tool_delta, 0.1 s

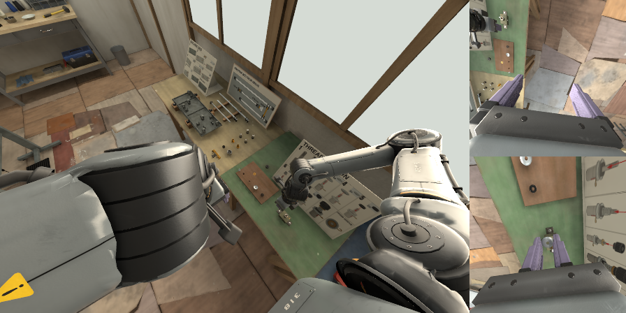R 226 764 183, 0 100 0, 80 0 60, 23. L -70 388 79, 0 100 0, -80 0 -60, 94. Base. Camera 878, 0 86 51, 100 0 0

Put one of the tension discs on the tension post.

R467502501500500500497 L500500500500500500500 B500500500
